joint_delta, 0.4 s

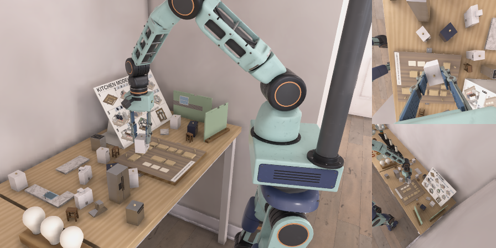R joints -8 44 -34 103 34 44 49, 504 -146 135, 0 0 -100, 100 -4 0, 39. Torso joints 453. Base. Camera 185 849 662, 13 -90 -41, -99 -15 1

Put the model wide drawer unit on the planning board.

R536605484376555537649494
